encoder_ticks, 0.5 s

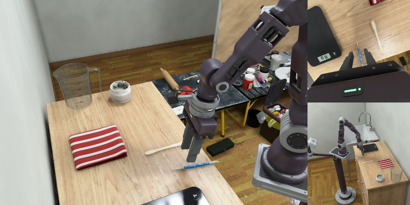R joints -1 6 27 139 -3 27 174, 367 83 70, 13 9 -99, 59 -81 0, 40. Camera 238 624 641, 32 -74 -59, -92 -39 -1
2034,2113,2357,3626,2013,2354,4033,40

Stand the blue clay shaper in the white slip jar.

1970,2125,2290,3632,2023,2331,4023,40
